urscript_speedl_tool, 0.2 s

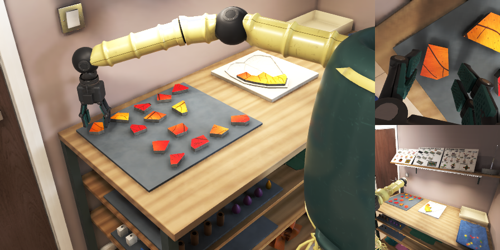R -345 799 1227, 0 100 0, 100 0 -9, 62. Base. Camera 855, -2 56 83, 100 3 0

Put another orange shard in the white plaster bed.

speedl(in_tool([0.003, -0.005, 0.043, 0.00, 0.00, 0.00]), a=5)
rq_move(115)
set_base([0.000, 0.000, 0.00])
